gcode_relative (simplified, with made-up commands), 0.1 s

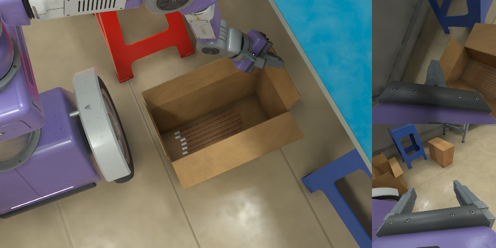R 384 -67 519, 37 79 -50, 91 -40 4, 94. L 64 730 377, 23 71 -66, 31 -70 -64, 0. Camera 514 405 1436, -33 4 -94, 33 94 -7

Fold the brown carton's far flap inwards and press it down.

T2 G91 G1 X2.3 Y14.2 Z-3.3 A0.2 B3.0 C-1.3 S0.5
